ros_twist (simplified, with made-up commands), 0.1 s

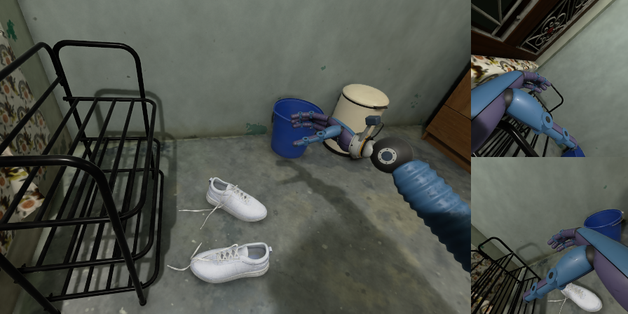R 461 -656 536, 90 35 -25, 36 -93 0, 112, tips 15 -22 141, 23 105 142, 6 105 142, -10 105 137. L 841 -116 729, -12 -99 7, -99 12 3, 116, tips 15 27 139, 23 -111 142, 6 -111 142, -11 -111 137. Camera 366 -54 905, 31 -70 -65, -87 -49 11

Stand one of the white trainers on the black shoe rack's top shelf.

right_twist: {linear: {x: 0.144, y: -0.042, z: -0.183}, angular: {x: -0.22, y: 0.56, z: -0.19}}
right_gripper: {position: 0.112}
right_thumb: {thumb_x: 0.000, thumb_y: 0.000, thumb_z: 0.000}
right_index: {index_x: 0.000, index_y: 0.000, index_z: 0.000}
right_middle: {middle_x: 0.000, middle_y: 0.000, middle_z: 0.000}
right_ring: {ring_x: 0.000, ring_y: 0.000, ring_z: 0.000}
left_twist: {linear: {x: 0.000, y: 0.001, z: 0.000}, angular: {x: 0.00, y: 0.00, z: 0.00}}
left_gripper: {position: 0.116}
left_thumb: {thumb_x: 0.000, thumb_y: 0.000, thumb_z: 0.000}
left_index: {index_x: 0.000, index_y: 0.000, index_z: 0.000}
left_middle: {middle_x: 0.000, middle_y: 0.000, middle_z: 0.000}
left_ring: {ring_x: 0.000, ring_y: 0.000, ring_z: 0.000}
